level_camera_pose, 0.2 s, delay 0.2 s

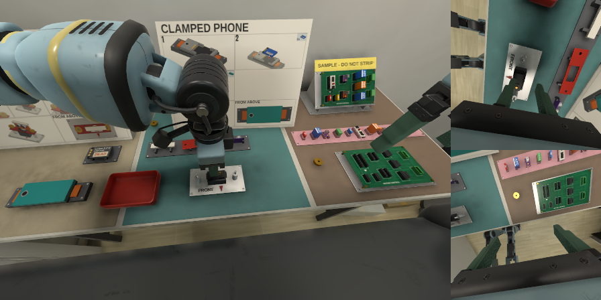R 306 199 151, 0 100 0, 99 0 10, 110. L -30 343 191, 0 100 -1, -11 1 99, 40. Base. Camera 416, 0 83 56, 100 0 0
R576550288500600500599500510110 L492586298500600499489501599040 B500500500

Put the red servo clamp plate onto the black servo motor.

L483585320500600499482501598055
